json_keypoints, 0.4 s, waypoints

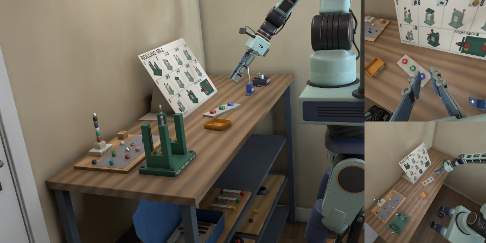R 446 -317 123, 55 35 -76, 55 -84 1, 25. Base. Camera -129 1299 516, 44 -84 -31, -90 -43 -12
{"arm": {"points": [379.8, -359.4, 213.9, 433.6, -298.4, 122.9, 458.3, -336.1, 123.3]}, "base": [0.0, 0.0, 0.000]}

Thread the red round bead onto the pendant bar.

{"arm": {"points": [425.0, -221.9, 223.0, 468.7, -154.1, 131.3, 498.5, -187.8, 131.6]}}
